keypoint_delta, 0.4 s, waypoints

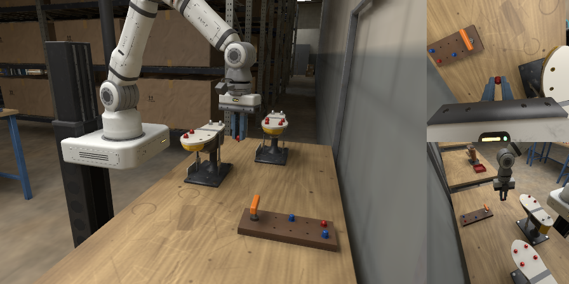R 75 228 787, 1 100 -1, -84 1 54, 13. Camera 442, 0 30 95, 100 0 0

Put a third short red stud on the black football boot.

R441471575492501522507500484
